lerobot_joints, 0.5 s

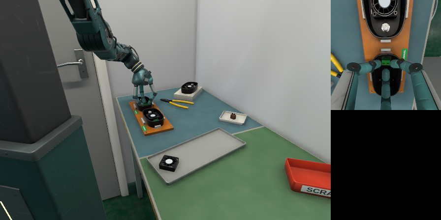R joints -7 22 54 -42 -86 -80, 471 -30 843, -7 -5 -100, -5 100 -4, 19, tips 0 -22 151, 18 10 151, -10 6 148. Torso joints 834. Base. Camera -333 -347 1210, 87 23 -43, 24 -97 -4
{"j1.pos": -7.2, "j2.pos": 22.1, "j3.pos": 54.4, "j4.pos": -42.1, "j5.pos": -86.2, "j6.pos": -80.4, "grip.pos": 13, "thumb_x.pos": 0.0, "thumb_y.pos": -21.6, "thumb_z.pos": 150.9, "index_x.pos": 17.7, "index_y.pos": 10.2, "index_z.pos": 151.0, "middle_x.pos": -9.6, "middle_y.pos": 5.6, "middle_z.pos": 147.7, "t1.pos": 833.9, "forward.pos": 0.0, "left.pos": 0.0, "turn_left.pos": 0.0}

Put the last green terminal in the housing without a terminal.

{"j1.pos": -7.3, "j2.pos": 21.0, "j3.pos": 58.5, "j4.pos": -42.0, "j5.pos": -88.4, "j6.pos": -82.5, "grip.pos": 16, "thumb_x.pos": 0.0, "thumb_y.pos": -22.2, "thumb_z.pos": 151.2, "index_x.pos": 22.1, "index_y.pos": 12.7, "index_z.pos": 152.3, "middle_x.pos": -11.9, "middle_y.pos": 6.9, "middle_z.pos": 148.8, "t1.pos": 833.9, "forward.pos": -0.2, "left.pos": 0.0, "turn_left.pos": 0.0}
